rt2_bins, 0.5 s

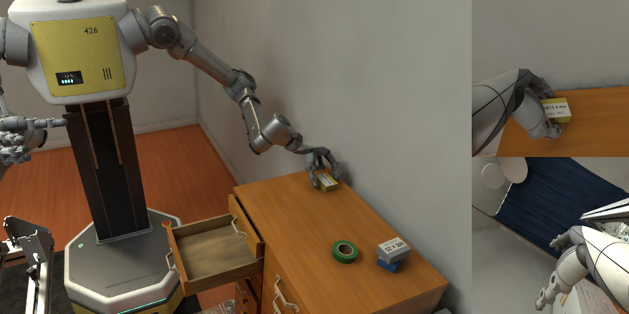R 517 -89 511, 50 85 16, 85 -51 9, 104, tips 9 -10 133, 25 112 135, 7 113 135, -11 113 131. L 471 647 164, 56 10 -82, 17 -99 0, 60, tips 12 -13 134, 26 -89 135, 7 -89 135, -11 -44 71. Camera 1243 45 862, -78 30 -55, 36 93 0

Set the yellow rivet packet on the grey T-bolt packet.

0 128 128 128 128 128 128 0 128 128 128 128 128 128 128 128 128 128 128 128 128 128 128 128 128 128 151 129 122 128 128 135 128 128 135 128 128 128 128
